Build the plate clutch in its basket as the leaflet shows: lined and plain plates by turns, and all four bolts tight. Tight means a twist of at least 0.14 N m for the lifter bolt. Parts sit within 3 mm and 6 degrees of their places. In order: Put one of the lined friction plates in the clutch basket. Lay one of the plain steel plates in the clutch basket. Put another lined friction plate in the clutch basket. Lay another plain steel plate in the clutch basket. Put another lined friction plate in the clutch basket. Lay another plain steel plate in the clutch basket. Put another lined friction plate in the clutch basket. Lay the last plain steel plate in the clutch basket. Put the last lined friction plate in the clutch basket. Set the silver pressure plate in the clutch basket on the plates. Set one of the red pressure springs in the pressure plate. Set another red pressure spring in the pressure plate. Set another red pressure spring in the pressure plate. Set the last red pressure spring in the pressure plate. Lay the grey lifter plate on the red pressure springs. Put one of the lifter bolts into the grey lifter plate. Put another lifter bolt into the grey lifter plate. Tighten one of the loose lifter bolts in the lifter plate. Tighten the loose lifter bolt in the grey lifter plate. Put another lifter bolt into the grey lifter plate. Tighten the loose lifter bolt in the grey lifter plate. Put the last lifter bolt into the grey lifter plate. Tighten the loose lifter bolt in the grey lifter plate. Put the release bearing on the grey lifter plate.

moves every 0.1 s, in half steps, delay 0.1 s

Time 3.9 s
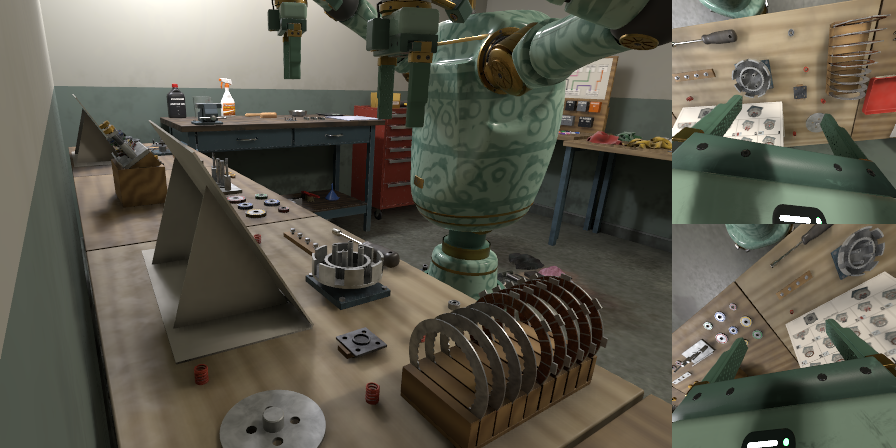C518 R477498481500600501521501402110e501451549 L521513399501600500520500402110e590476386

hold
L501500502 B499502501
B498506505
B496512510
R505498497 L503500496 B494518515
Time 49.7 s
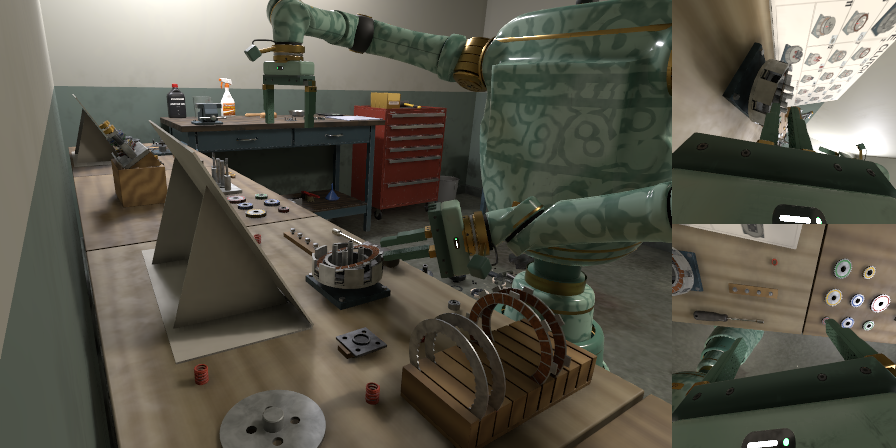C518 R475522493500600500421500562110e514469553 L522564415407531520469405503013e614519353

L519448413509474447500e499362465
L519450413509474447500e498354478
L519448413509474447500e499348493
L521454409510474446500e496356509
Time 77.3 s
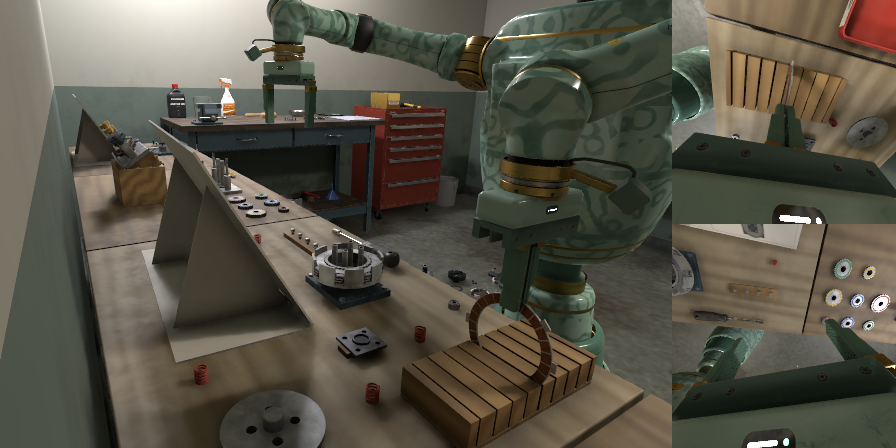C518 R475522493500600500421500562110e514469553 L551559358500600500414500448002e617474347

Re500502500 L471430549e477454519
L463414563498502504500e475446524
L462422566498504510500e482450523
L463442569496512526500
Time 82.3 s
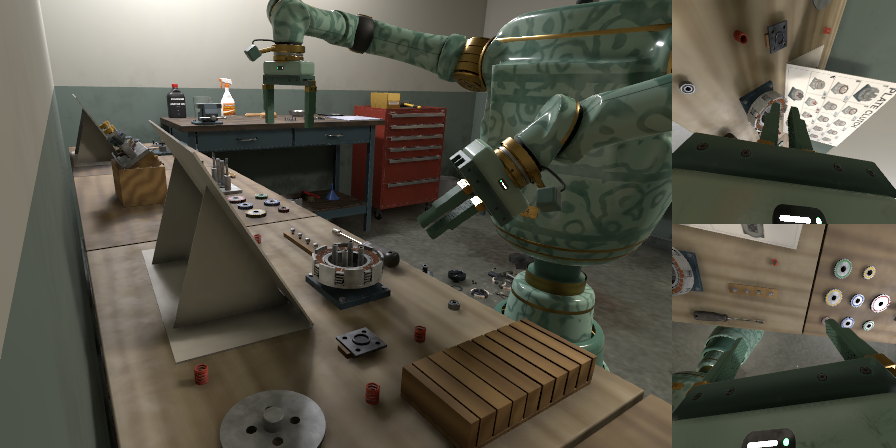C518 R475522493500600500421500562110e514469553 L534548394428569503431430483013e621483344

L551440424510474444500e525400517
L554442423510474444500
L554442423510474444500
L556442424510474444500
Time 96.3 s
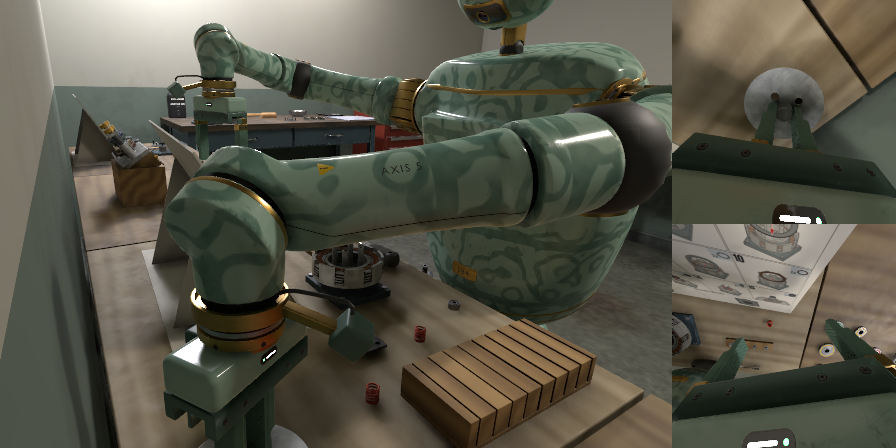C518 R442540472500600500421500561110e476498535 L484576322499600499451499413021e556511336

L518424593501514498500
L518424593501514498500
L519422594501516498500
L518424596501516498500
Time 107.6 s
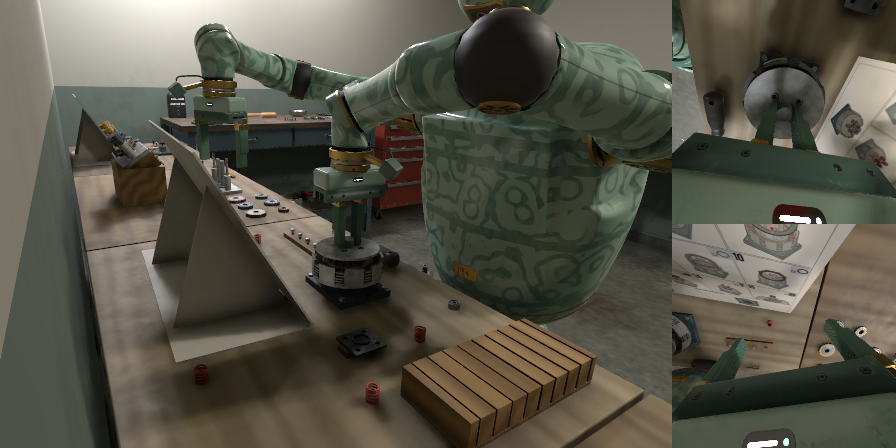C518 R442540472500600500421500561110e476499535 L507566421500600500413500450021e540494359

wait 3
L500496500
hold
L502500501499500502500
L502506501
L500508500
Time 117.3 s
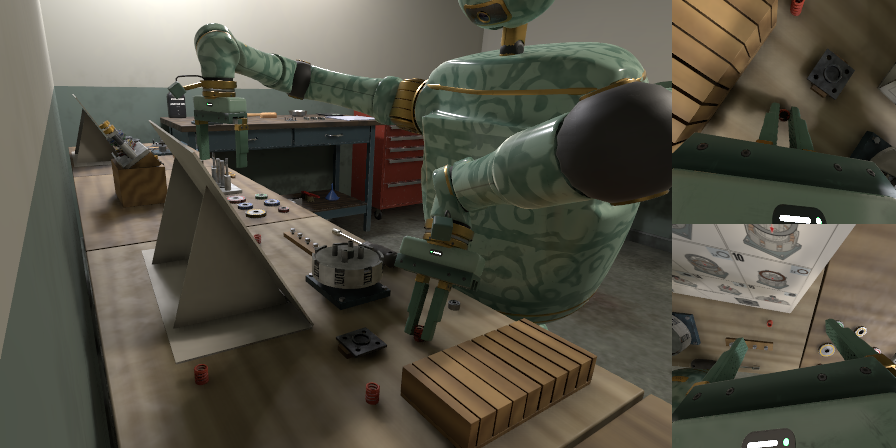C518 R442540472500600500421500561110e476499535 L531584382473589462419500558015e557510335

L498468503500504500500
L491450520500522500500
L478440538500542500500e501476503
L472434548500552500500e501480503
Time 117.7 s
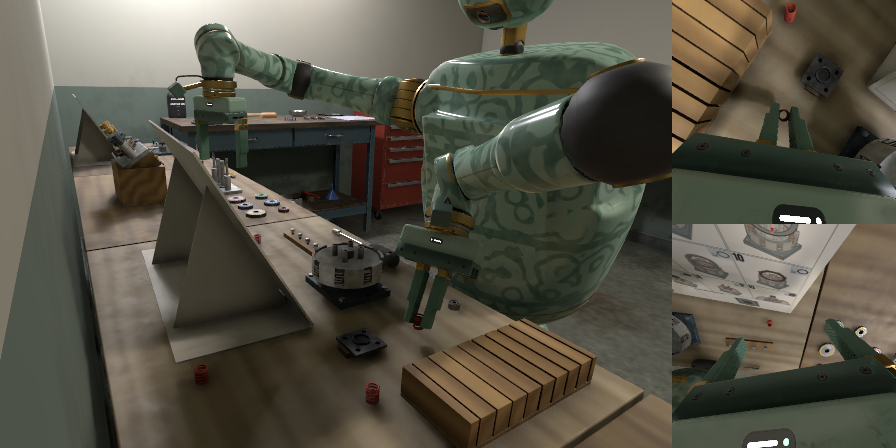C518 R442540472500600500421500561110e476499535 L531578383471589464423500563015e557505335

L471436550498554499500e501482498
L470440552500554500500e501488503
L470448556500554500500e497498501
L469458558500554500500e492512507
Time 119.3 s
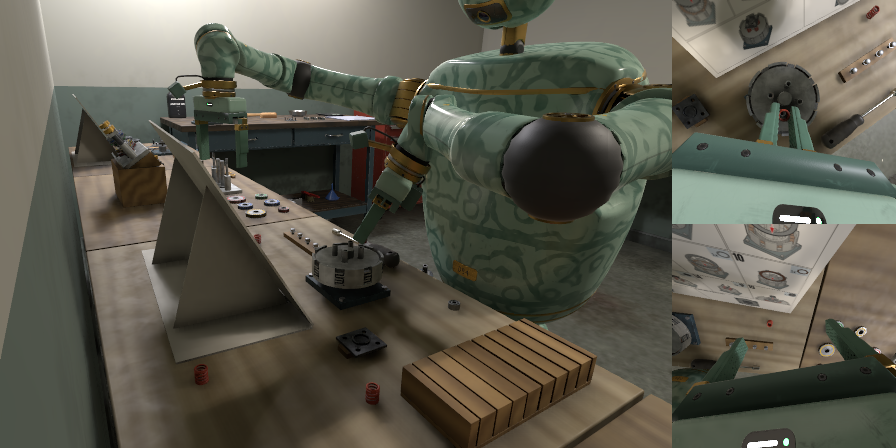C518 R442540472500600500421500561110e476499535 L512562420455589511523500597015e549516343

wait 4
L500500500
L499502502
L499504502
L499504502
L502506501
L502508501
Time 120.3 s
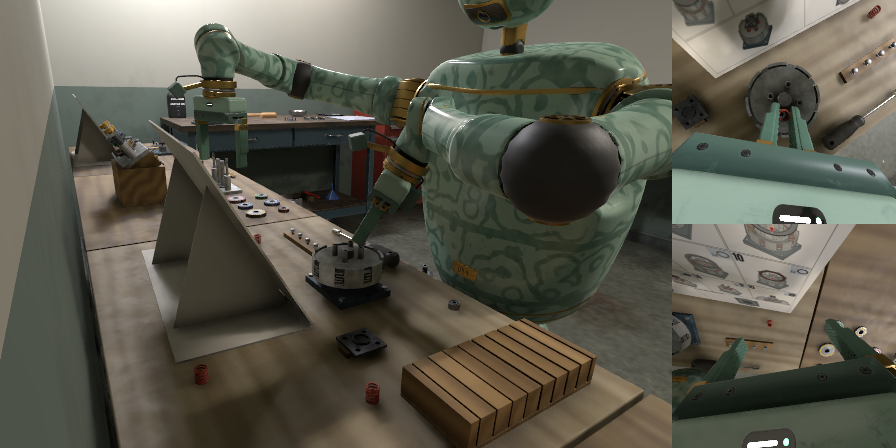C518 R442540472500600500421500561110e476499535 L511563420455589511523500597015e549517343

L502510501
L500510500
L500510500
L503510499e501516503
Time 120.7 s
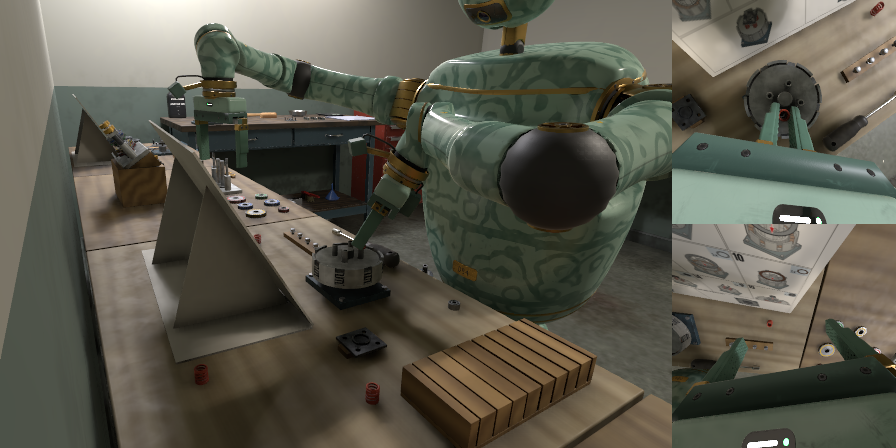C518 R442540472500600500421500561110e476499535 L511565420455589511523500597015e549518343

L503510499
L500510500
L500510500
L502510501
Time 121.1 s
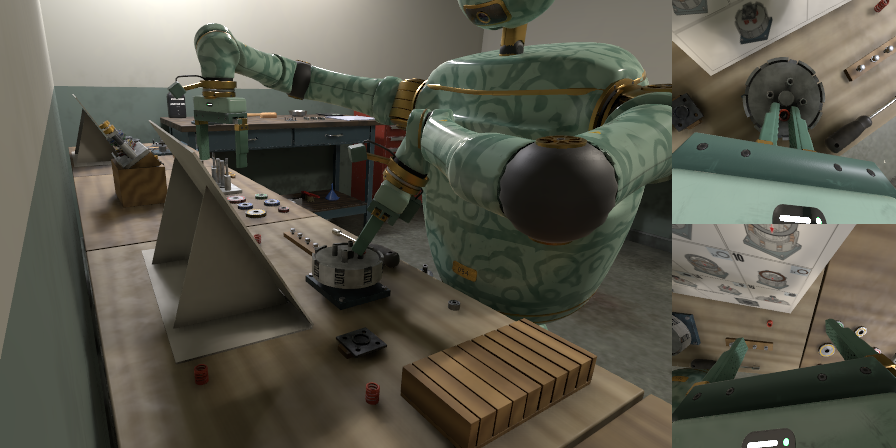C518 R442540472500600500421500561110e476499535 L511567420455589511523500597015e549521343

L502510501
L502510501
L502508501
L502498501
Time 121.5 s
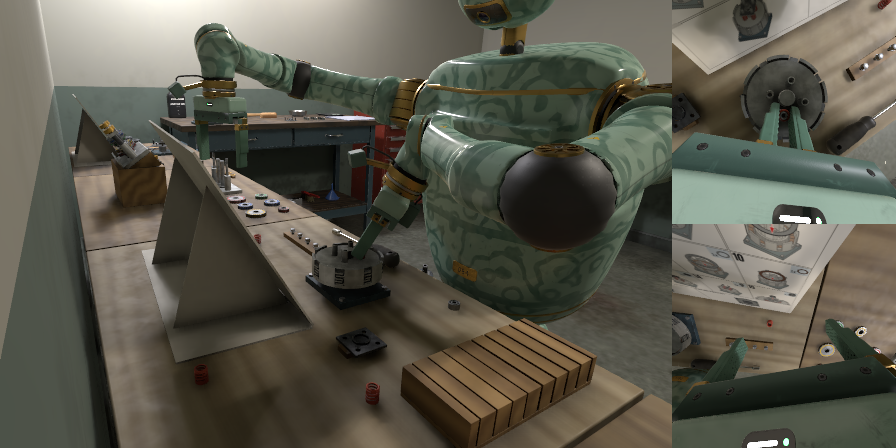C518 R442540472500600500421500561110e476499535 L511569420455588511523500597015e550523343

hold
L500500500
hold
hold
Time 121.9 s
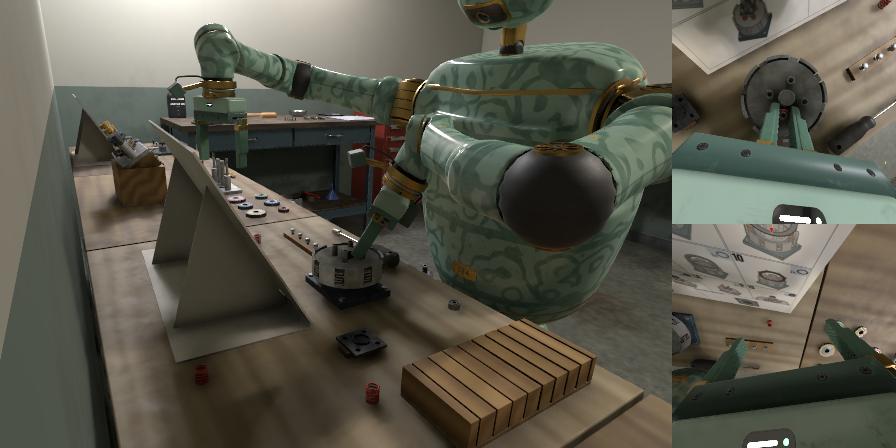C518 R442540472500600500421500561110e476499535 L511569420455589511523500597015e550523343

hold
L500500500500500500517
hold
hold
L502498501
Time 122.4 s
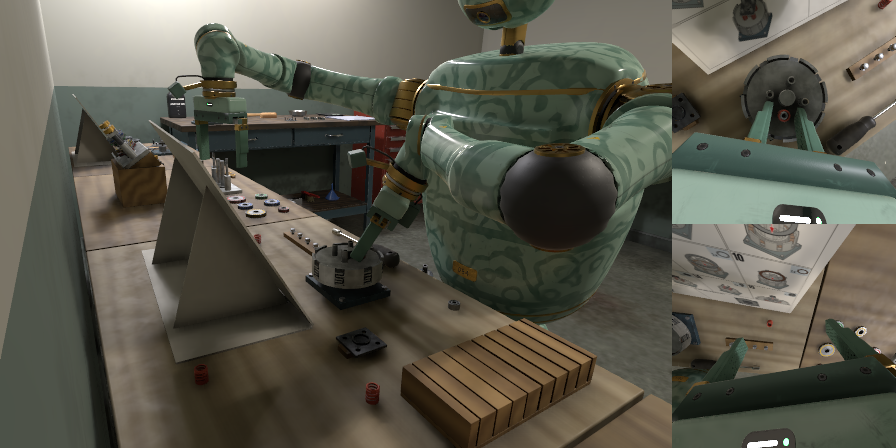C518 R442540472500600500421500561110e476499535 L511569420455589511523500597032e550523343

L502488501
L502468501
L503460479500496500500
L503468435498490499500
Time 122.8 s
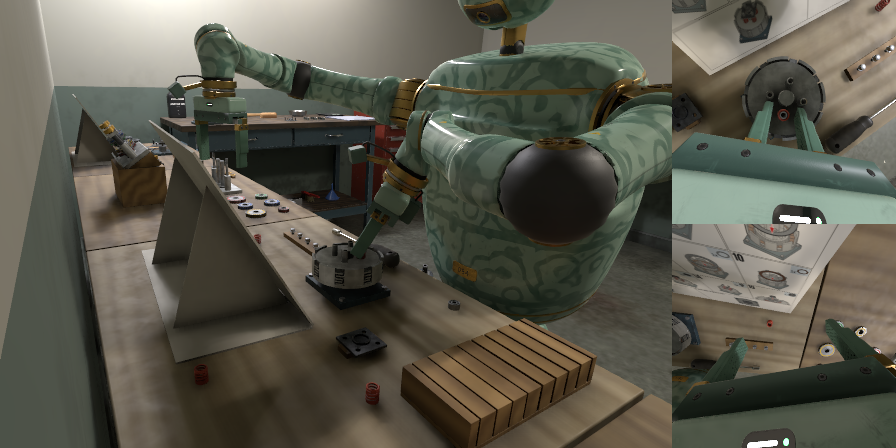C518 R442540472500600500421500561110e476499535 L511566420455589511523500597032e549520343

L505478396500484500500
L505484383500482500500
L506490381500480500500
L507498384498480499500
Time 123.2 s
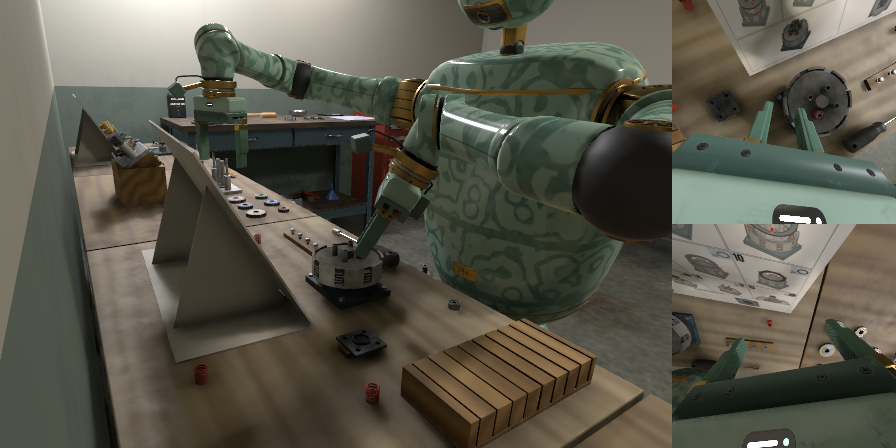C518 R442540472500600500421500561110e476499535 L512561402454589507514500599032e562516331

L507508384498480499500
L506518386500480500500
L504526385500480500500
L506532386498482499500
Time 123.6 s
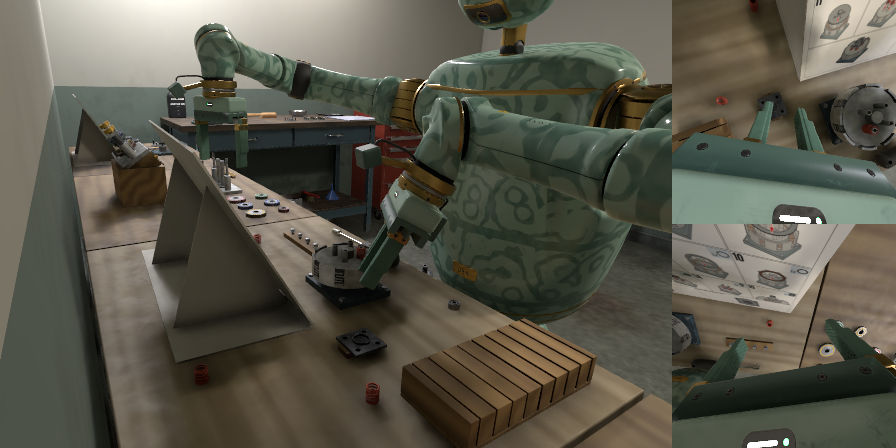C518 R442540472500600500421500561110e476499535 L512563378454589500499500600032e582518321

L506540395497482501500
L506548409499484502500
L504544433500488500500
L503522467
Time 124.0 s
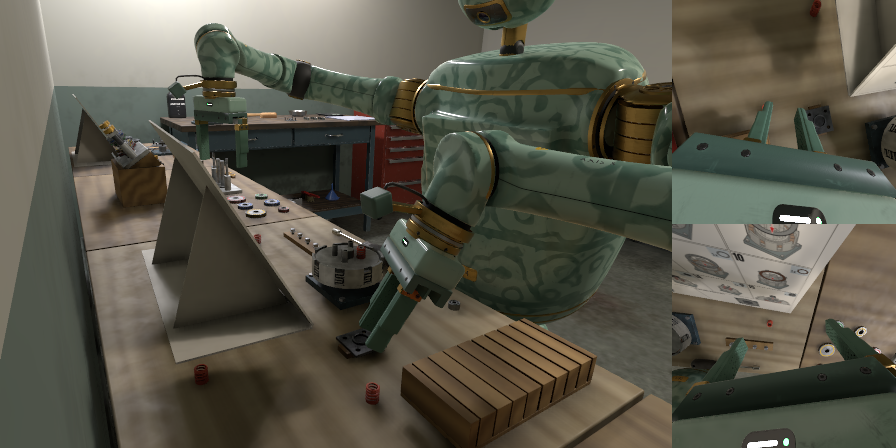C518 R442540472500600500421500561110e476499535 L512571356454589494487500599032e597523318

hold
hold
hold
hold
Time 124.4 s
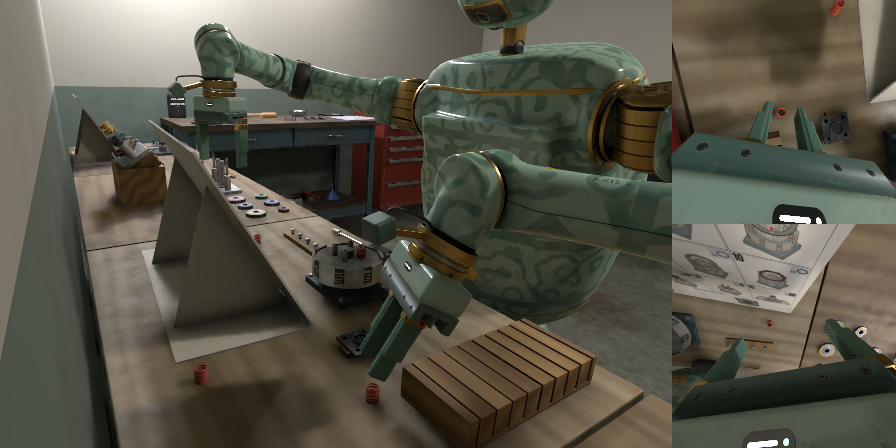C518 R442540472500600500421500561110e476499535 L512574352455589493484500599032e599524318

hold
hold
L500522500
L498544499
L497550501
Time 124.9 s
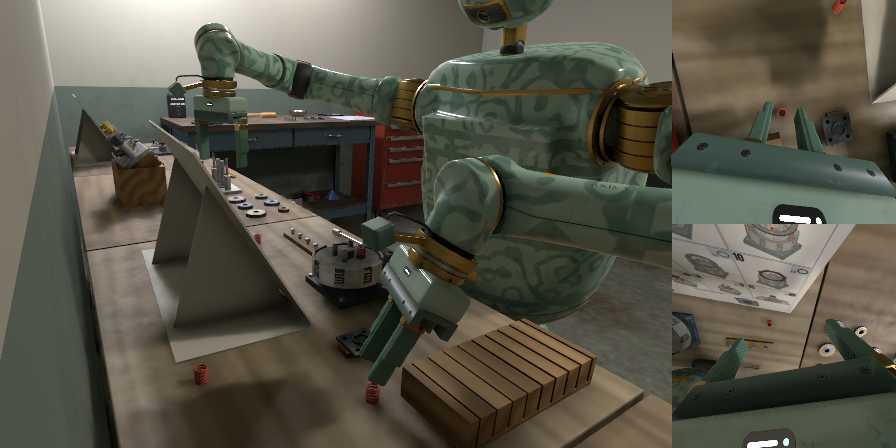C518 R442540472500600500421500561110e476499535 L512577352455589493484500599032e599524318

L499540502499500502500
L502522501
hold
hold
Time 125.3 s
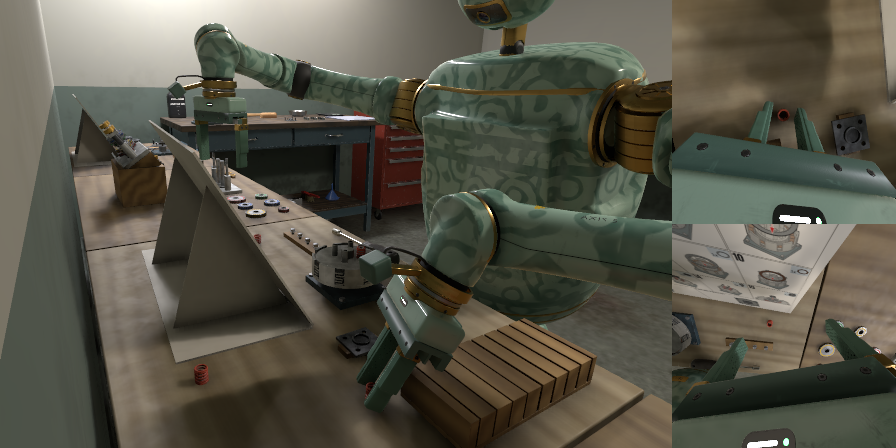C518 R442540472500600500421500561110e476499535 L512584352454589492484500599032e599529319

hold
L500500500
hold
hold
hold
L502498501500500500468
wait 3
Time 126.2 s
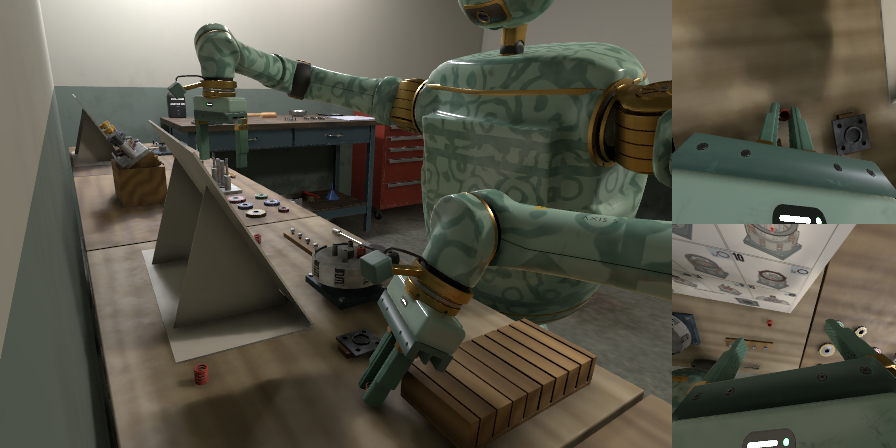C518 R442540472500600500421500561110e476499535 L512584352454589493484500599015e599529319

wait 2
L500484500
L498468508
L492448542500506500500
L484434579500514500500
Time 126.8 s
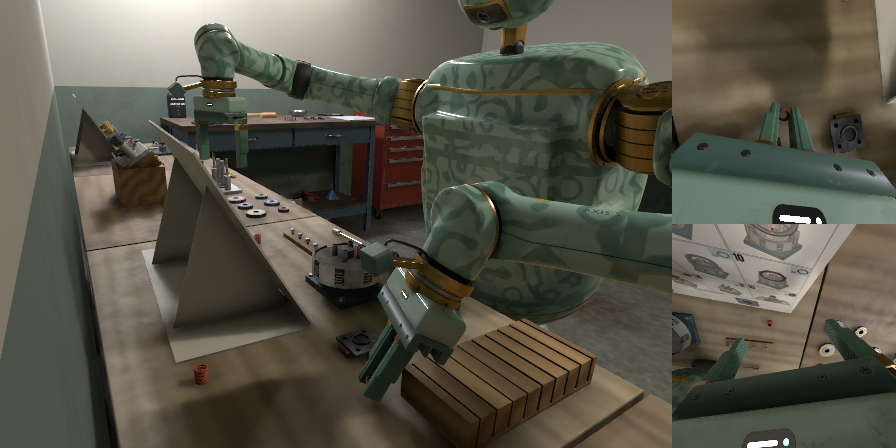C518 R442540472500600500421500561110e476499535 L512581352454589493484500599015e599527319

L482428598500516500500
L482428603501518498500
L480432606501518498500
L480442611500518500500
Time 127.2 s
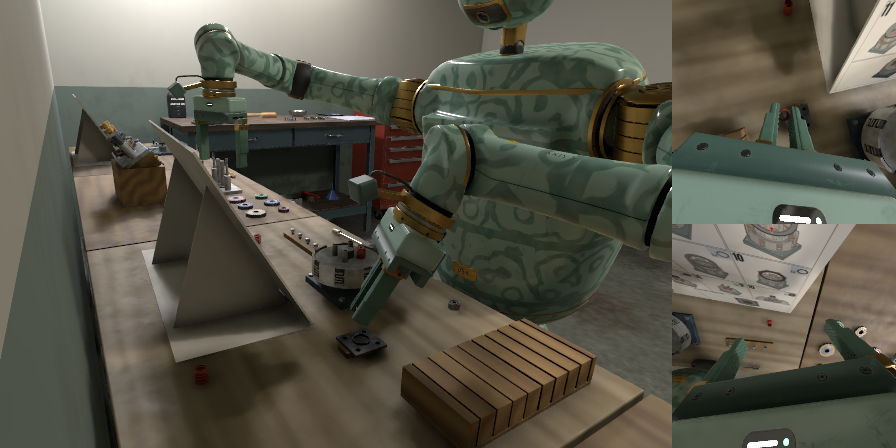C518 R442540472500600500421500561110e476499535 L509567370454589498495500600015e585522321

L480456615500518500500
L479470620500520500500
L478488621502520501500
L477500623502518501500
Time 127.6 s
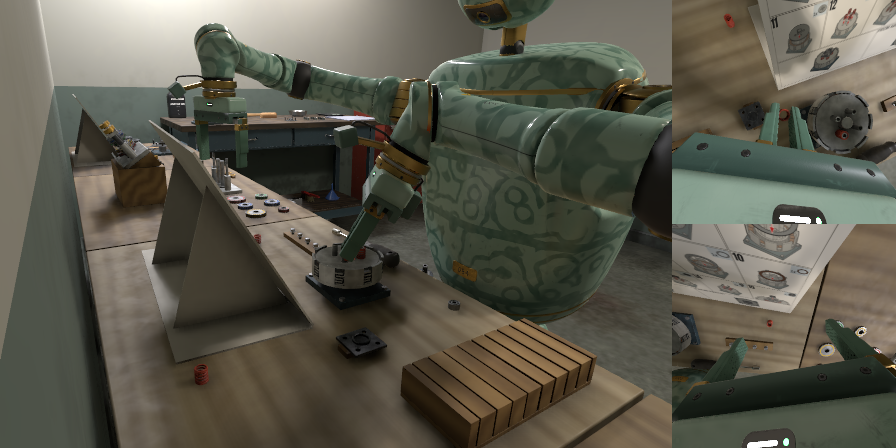C518 R442540472500600500421500561110e476499535 L505557394454589503508501600015e565514329

L477510623502518501500
L478514614502516501500
L487520574502510501500e455524550
L496524528
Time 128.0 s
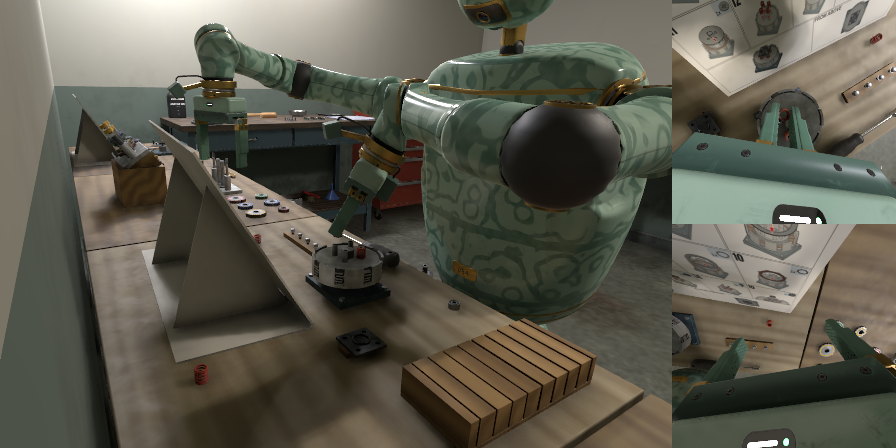C518 R442540472500600500421500561110e476499535 L501559419455589509521500598015e547514345

L501516503
L501506498
hold
hold
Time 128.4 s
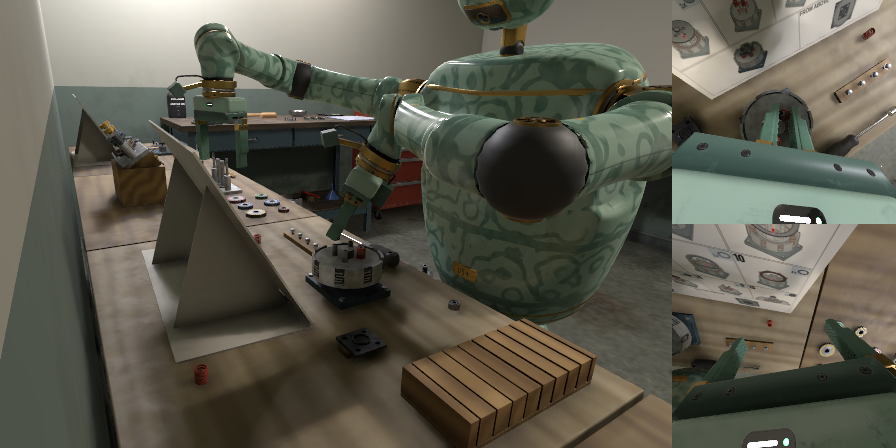C518 R442540472500600500420500561110e476499535 L501562423455589511523500597015e545517348

hold
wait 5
L500500500
L500502500
L501504498
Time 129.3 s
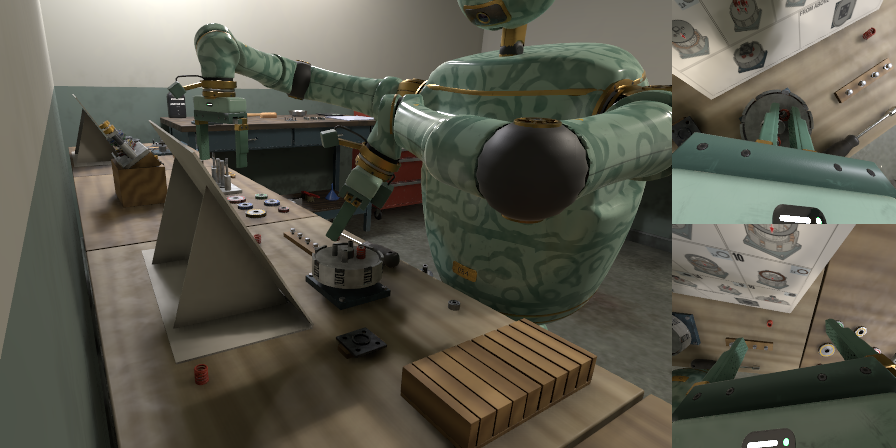C518 R442540472500600500421500561110e476499535 L500562423455589511522500597015e545518348

L501506498
L502510501
L502510501
L500510500
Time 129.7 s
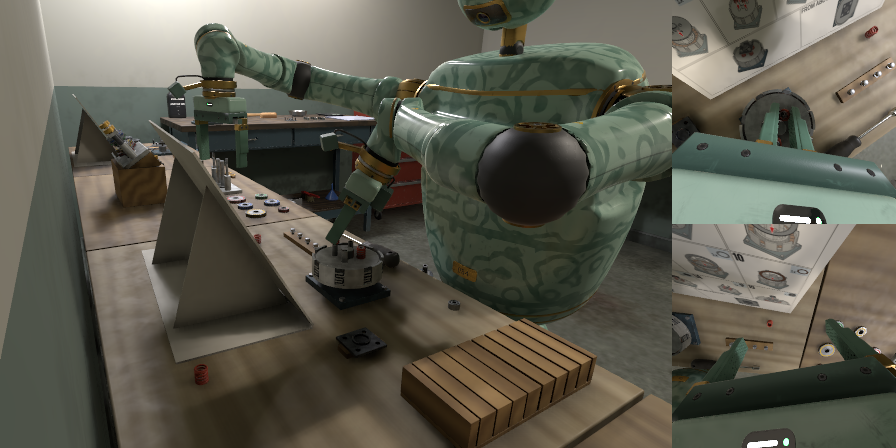C518 R442540472500600500421500561110e476499535 L501564423455589511522500597015e545519347

L500510500
L502510501
L502510501
L502510501
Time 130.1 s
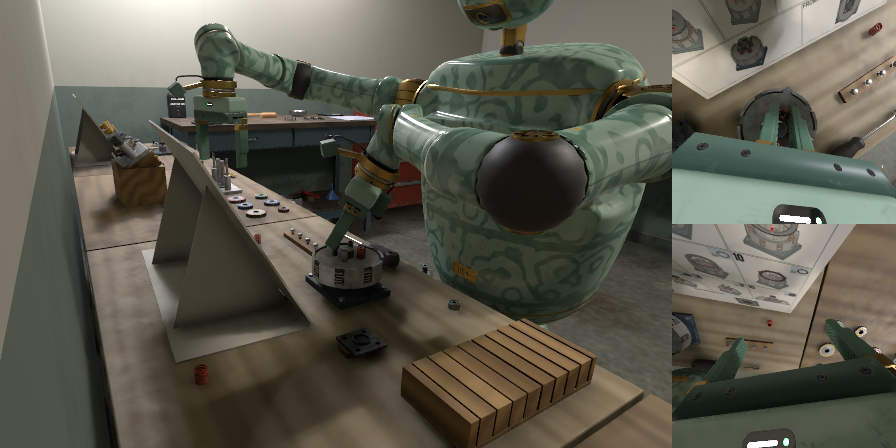C518 R442540472500600500421500561110e476499535 L500566423455589511522500597015e545521348

L500510500
L500510500
L500510500
L502510501
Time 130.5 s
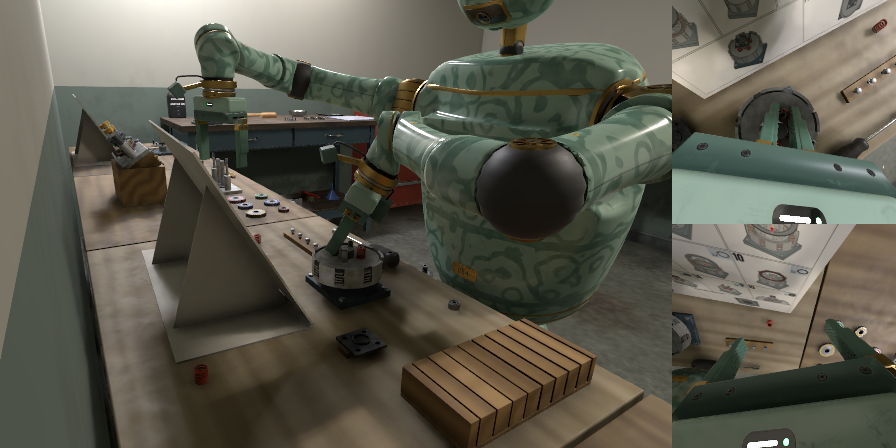C518 R442540472500600500421500561110e476499535 L500568423455589511522500597015e546522348

L502508501
L502500501
hold
L500500500
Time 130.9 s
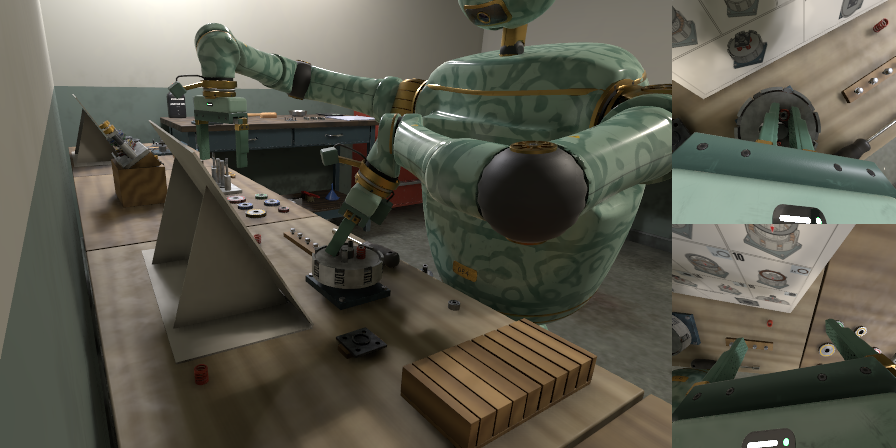C518 R442540472500600500421500561110e476499535 L500569423455588511522500597015e546523348

hold
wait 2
L502500501500500500517
hold
hold
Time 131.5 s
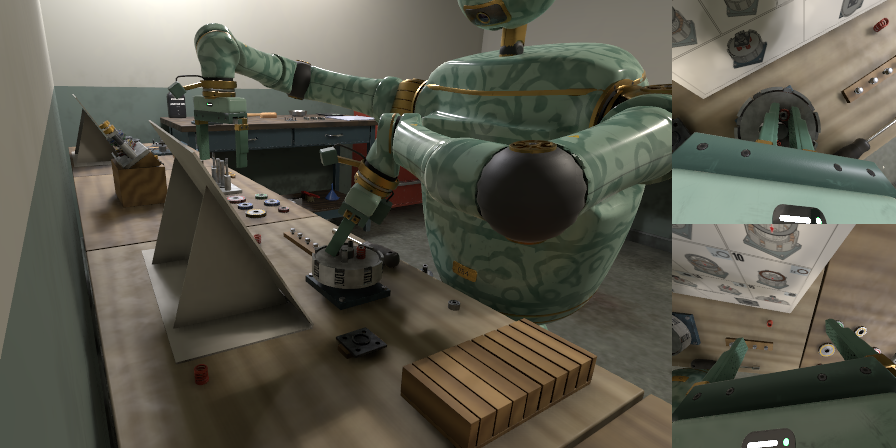C518 R442540472500600500421500561110e476499535 L500569423455589511522500597015e546523348

L500498500
L500486500
L502466501
L507460476500502500500
